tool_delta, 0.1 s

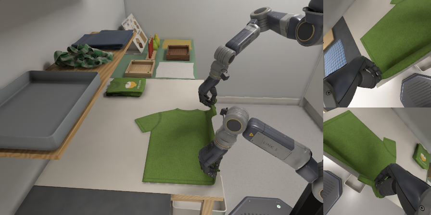R 225 569 833, 37 93 -1, -93 37 4, 0, tips 11 48 120, 17 58 125, 3 59 125, -12 53 122, -28 55 109. L 182 627 507, 36 93 -4, 93 -36 -9, 0, tips 17 -44 123, 22 -58 126, 5 -55 124, -12 -51 122, -28 -53 109. Base. Camera 1505, -1 57 82, 100 2 0

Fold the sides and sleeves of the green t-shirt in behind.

R500510494500499497500t509526484i503480491m502488495r500500500l500501500 L499496498500500500500t503468481i497523490m500508496r500500500l500500500 B500500500
